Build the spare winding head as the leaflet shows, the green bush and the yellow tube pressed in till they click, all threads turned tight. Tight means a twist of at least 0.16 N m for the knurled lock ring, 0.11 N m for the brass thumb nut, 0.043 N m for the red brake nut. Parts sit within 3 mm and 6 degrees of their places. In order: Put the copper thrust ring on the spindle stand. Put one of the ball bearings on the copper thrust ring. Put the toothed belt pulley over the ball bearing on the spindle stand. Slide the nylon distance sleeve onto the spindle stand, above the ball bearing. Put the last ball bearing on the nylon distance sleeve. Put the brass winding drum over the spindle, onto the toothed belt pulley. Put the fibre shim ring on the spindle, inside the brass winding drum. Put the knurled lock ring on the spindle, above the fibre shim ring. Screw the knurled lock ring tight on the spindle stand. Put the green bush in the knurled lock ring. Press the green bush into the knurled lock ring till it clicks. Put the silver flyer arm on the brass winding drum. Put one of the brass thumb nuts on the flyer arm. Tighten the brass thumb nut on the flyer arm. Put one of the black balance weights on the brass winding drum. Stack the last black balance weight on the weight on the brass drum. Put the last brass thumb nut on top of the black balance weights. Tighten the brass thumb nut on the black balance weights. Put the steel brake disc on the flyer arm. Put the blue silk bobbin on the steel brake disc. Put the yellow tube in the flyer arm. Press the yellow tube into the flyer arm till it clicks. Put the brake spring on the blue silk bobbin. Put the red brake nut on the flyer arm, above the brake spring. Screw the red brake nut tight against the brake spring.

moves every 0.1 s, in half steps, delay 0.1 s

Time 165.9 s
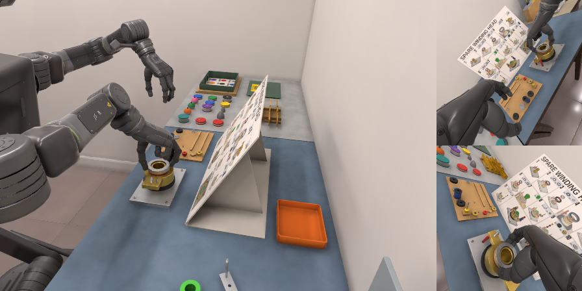C530 R462614423500600500594500533053t515512625i524580626m507580626r490543556l478542551e427562333 L451594496500600500418500558061t515491624i524415626m506415625r490460566l479460559e379573561

R498498498500614500500
R498498498498616500500e524468609
R496500499498616502500e511444616
R496500499498616500500e496422611
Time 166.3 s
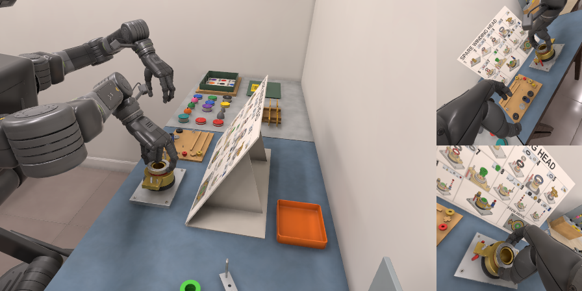C530 R462614423500600501589501454053t515512625i524580626m507580626r490543556l478542551e434558353 L451594496500600500418500558061t515491624i524415626m506415625r490460566l479460559e380573561

R496500499498614500500e489430608
R496498499498612502500e483450597
R496498499500600502500e488476576
R496498499502580502500t501510499i500495499m499494499e502514542
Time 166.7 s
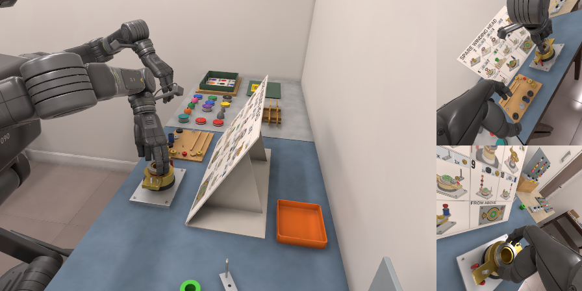C530 R462614423500600500530500405054t515512625i524580626m507581626r490543556l478542551e433545374 L451593496500600500418500558061t515491624i524415626m506415625r490460566l479460559e380573561

R496500499502548500500t500504500i500498500m500498500
R498498500500520502500t499499500i499500500m500501500
R496498501t499499500i500501500
Rt500498500i500501500m500501500
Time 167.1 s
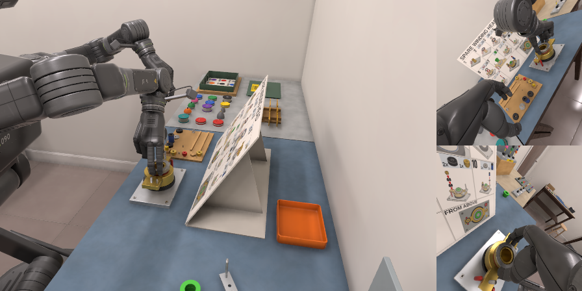C530 R462614423500600500500500400056t515511625i524581626m507582626r490543556l478542551e433546379 L451594496500600500419500558061t515491624i524415626m506415625r490460566l479460559e380574561

R496500499502500500500t500497500i500502500m500502500
Rt500495500i499506500m500505500r500499501l500500501
R500498498i499507500m500506500r500498504l500499504
Ri500504500m500503500r500499503l500499503
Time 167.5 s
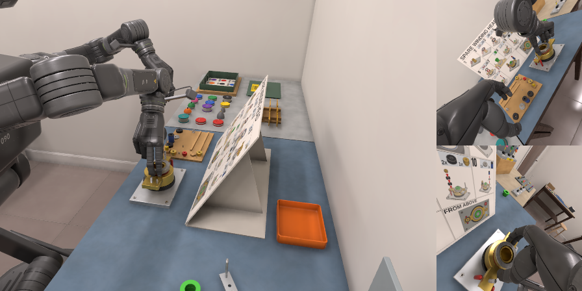C530 R461615423500600501500501400065t515507625i523586626m507586626r490542557l478541551e433547379 L451594496500600500418500558061t515491624i524415626m506415625r490460566l479460559e380573561

Rr500499506l501498505
R498498498500490500500i500499500l500500503
R498498498500466500500r500500504l500500503e491476498
R498498498500438500500t500501500r500500502
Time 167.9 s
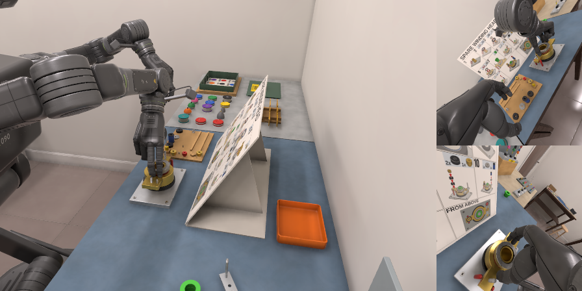C530 R461615423500600501506501400068t515505625i523588626m507588626r490541563l478540557e433547379 L451594496500600500418500558061t515491624i524415626m506415625r490460566l479460559e380573561

R497496496500414500500r500500502l501500501e488462466
R497498496500402500500l501500501
R499496496500396498500e495488430
R500498498502396500500r500499501l500499501
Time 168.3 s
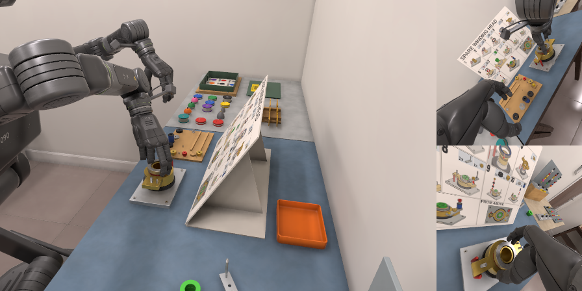C530 R461615423499600500562500422067t515506625i523588626m507588626r490541565l479540558e430539372 L451594496500600500419500558061t515491624i524415626m506415625r490460566l479460559e380573561

R500498498500396500500e490498414
R498496500500396500500
R496496499500398500500e481506408
R498498498502396500500
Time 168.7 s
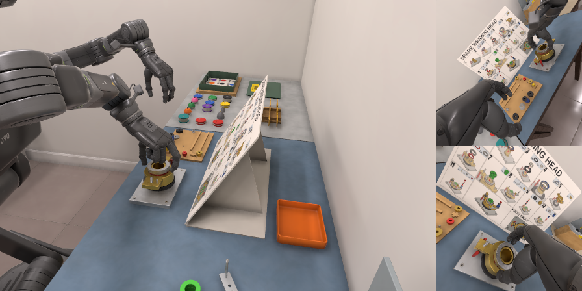C530 R462614423499600499599501485067t515506625i523588626m507588626r490540566l478539559e429539355 L451594496500600500419500558061t515491624i524415626m506415625r490460566l479460559e380573561

R497498496502396500500e477526407
R497500496500402500500
R500498498500412500500
R500500498502420502500
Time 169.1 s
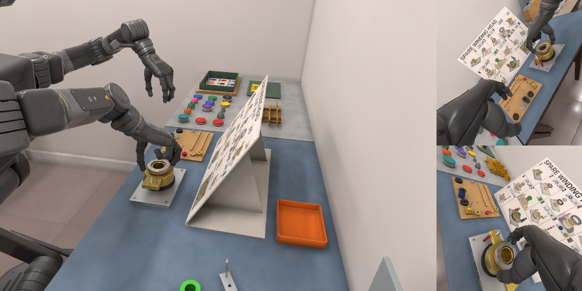C530 R461614423500600499584501554067t515506625i523588626m507588626r490540566l478539559e424544337 L451593496500600500419500558061t515491624i524415626m506415625r490460566l479460559e380573561

R502498498502424502500
R502496498502424500500
R500496498502426498500m500498500e511572484
R497498496500430498500i500502500m500499500
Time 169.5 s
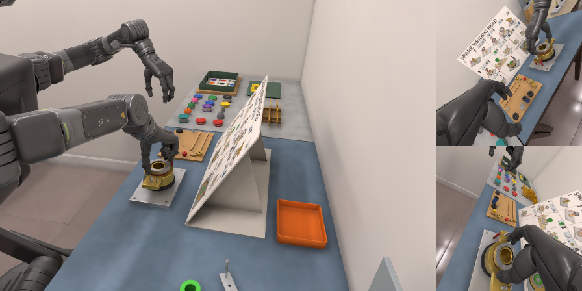C530 R462614423500600500545500589067t515506625i523588626m507588626r490540566l478539559e423551330 L451594496500600500418500558061t515491624i524415626m506415625r490460566l479460559e380573561

R497502496500436500500t501505500i500499500m500497499r500500499
R498496498500456500500t500502500i500498500m500499500r500501500
hold
R496498501t500501500i500501500m501500500
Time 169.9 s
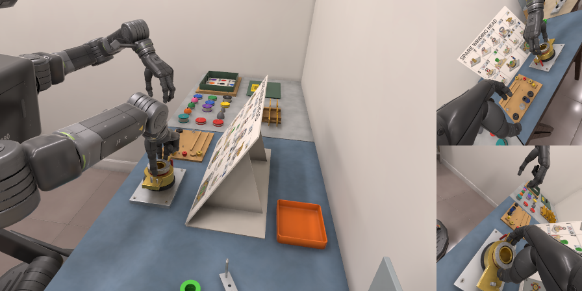C530 R462614423500600500509500600062t515509625i523587626m506584626r490540566l478539559e426562330 L451594496500600500419500558061t515491624i524415626m506415625r490460566l479460559e380573561

Rt500499500i500499500m501502500
Rr500499500
Rt500503500i500497500m500495500
R496500501
Ri500497500m500495500
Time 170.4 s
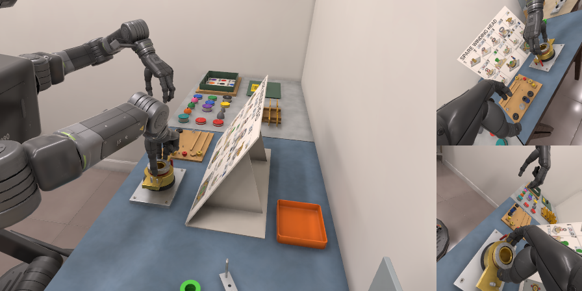C530 R462614423500600500509500600059t515509625i523585626m506581626r490540566l478539559e426563330 L451594496500600500419500558061t515491624i524415626m506415625r490460566l479460559e380573561

R498500498500502500500t500499500i500497500m500501500
R498500498500514500500i500497500
R498500498500536498500i500496500
R498498498500556498500i500496500
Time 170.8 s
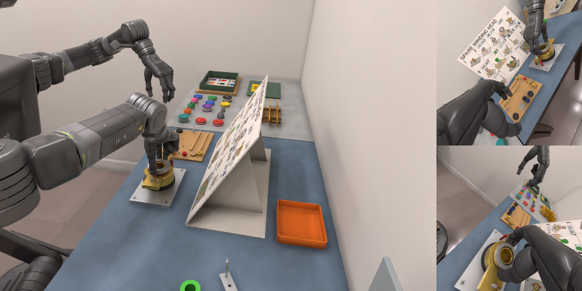C530 R461615423500600500515501599058t515508625i523582626m506581626r490540566l478539559e426562330 L451594496500600500418500558061t515491624i524415626m506415625r490460566l479460559e380573561

R498496498500568500500i500495500
R498496498500574500500t501501500i500499500m500499500
R498498498500578500500t501506500i500497499m500496499r500501499e499464514
R499500496502582500500t501511499i499495499m500494499r500500497l501500497
